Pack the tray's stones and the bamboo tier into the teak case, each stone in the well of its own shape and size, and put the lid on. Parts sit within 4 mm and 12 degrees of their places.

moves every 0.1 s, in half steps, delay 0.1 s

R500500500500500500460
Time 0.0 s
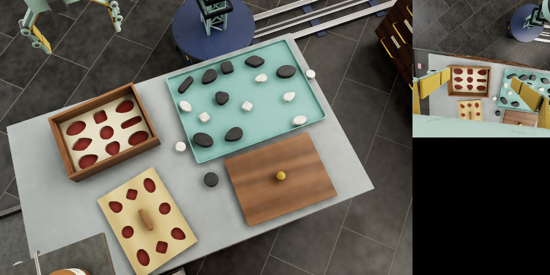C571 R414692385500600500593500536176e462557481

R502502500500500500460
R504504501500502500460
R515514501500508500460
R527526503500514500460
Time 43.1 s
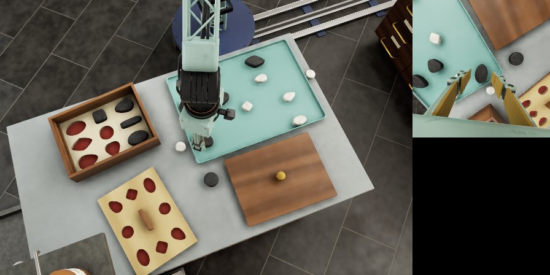C571 R493756340500600500466500406066e498597431

R500530500
R500530500
R500522500
R500512500
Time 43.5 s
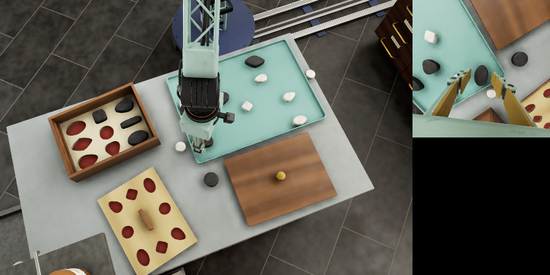C571 R493761340500600500466501406066e497600429

R500506500
R500502500
R500500500500500500474
hold
hold
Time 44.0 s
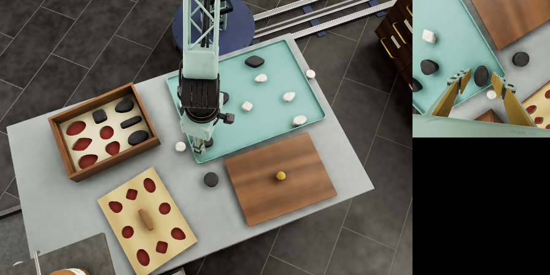C571 R493763340500600500466500406066e497600428

hold
hold
hold
hold
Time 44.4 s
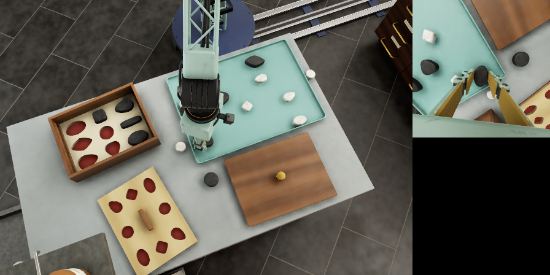C571 R493763340500600500466500406045e497600428

R500496500500500500494
R500488500
R500470500
R498450500
R490432500500498502500
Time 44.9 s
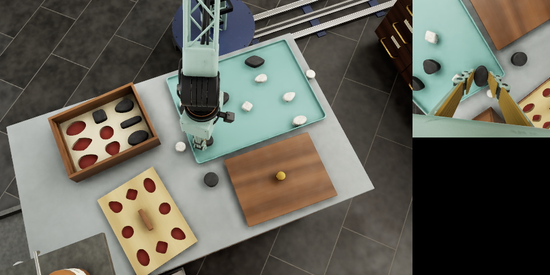C571 R493759340500600500466500406045e497599429

R478426502502494502500
R458436502504490501500
R434454505506486501500
R412476507507482503500
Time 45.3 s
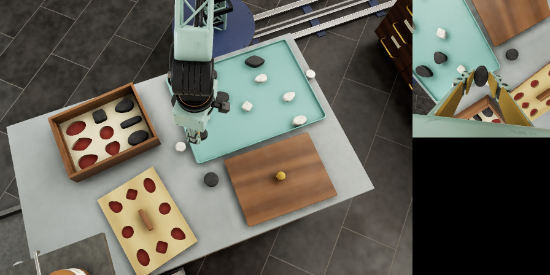C571 R487745340499600501471501404045e496592435

R400490508507480503500
R391496507509478502500
R389500508509478504500
R389500508509476504500
